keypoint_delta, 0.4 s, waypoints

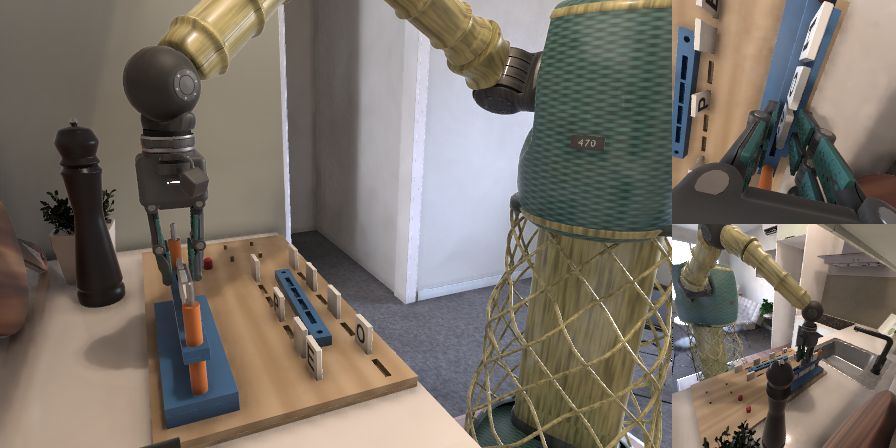R -209 235 574, -1 100 0, -92 -1 -39, 23. Base. Camera 381, 0 30 95, 100 0 0

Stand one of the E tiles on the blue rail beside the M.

R499492500502499500502500500 B500500500
